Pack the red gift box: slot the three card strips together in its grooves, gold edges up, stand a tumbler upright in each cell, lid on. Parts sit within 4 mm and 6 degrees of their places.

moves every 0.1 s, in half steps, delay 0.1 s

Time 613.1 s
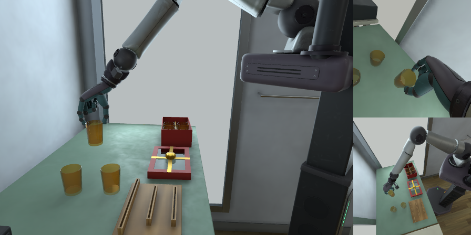C516 R436563437500600500404500473034t515513624i514579625m506545563r490542556l478541551e517442455

R613492583499474498500
R613496583497476499500
R614498584497478499500
R614498584497478499500e584494593
R614500584500476500500e584492577
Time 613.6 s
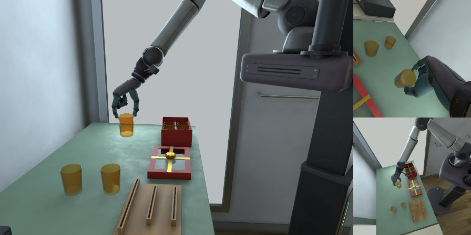C516 R460562454501600499410500456034t515513624i514579625m506545563r490543556l478542551e535440482

R613498583500476500500e584488566
R614500584499476498500e581490558
R614498584499478498500e580490549
R614498584499478498500e579490543
R612498585499478498500e577492537
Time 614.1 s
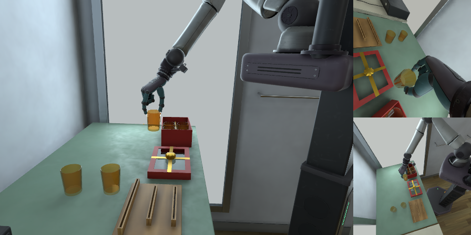C516 R483562472501600499419500441034t515513624i514579625m506545563r490543556l478542551e553437495

R612498585497478499500e571492531
R611502584497476499500
R606504580499476498500
R591510566499480498500
R568512549499486498500
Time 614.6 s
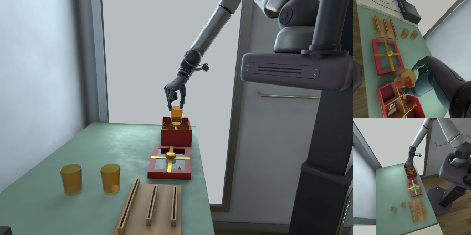C516 R508563491502600498431500428034t515513624i514579625m506545563r490543556l478542551e568437501

R541510528
hold
Rt499515498i502484498
hold
hold
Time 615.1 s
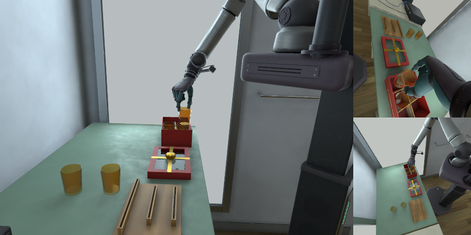C516 R511564494502600498433500426034t514513624i515579626m506545563r490543556l478542551e570438502

hold
hold
R499498498t502515498
hold
R499498498
hold
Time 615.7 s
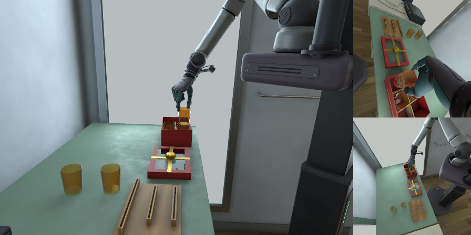C516 R511564494502600498432500426034t514513624i515579626m506545563r490543556l478542551e570438502

hold
R503520501501500502500
R501542502
R501564502
R501572502
R502574499
